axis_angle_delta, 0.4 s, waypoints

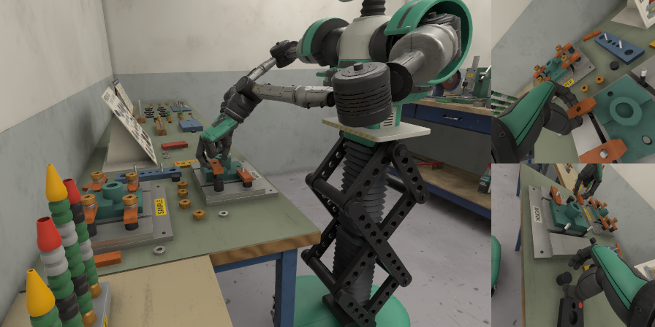R 377 -303 50, 3 4 -100, 62 78 6, 38, tips 15 20 125, 24 73 126, 6 74 125, -10 40 66, -22 39 60. L 481 -11 101, -2 -1 -100, -100 2 2, 21, tips 15 -30 124, 24 -66 125, 7 -66 125, -10 -43 56, -22 -42 50. Base. Camera 650 775 381, -29 -90 -33, -95 32 -1

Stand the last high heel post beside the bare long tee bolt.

right position: 0.0 0.0 -2.0; rotation: -0.07 -0.99 0.16 0.1; gripper: 2.7; thumb: 0.0 0.6 0.0; index: 0.0 -0.6 0.0; middle: 0.0 -0.5 0.0; ring: 0.0 0.0 0.0; little: 0.0 0.0 0.0
left position: 0.0 0.0 -1.6; gripper: 0.7; thumb: 0.1 -1.6 -0.5; index: -0.1 0.9 -0.2; middle: 0.0 0.8 -0.3; ring: 0.0 0.0 0.0; little: 0.0 0.0 0.0
base: 0.0 0.0 0.0
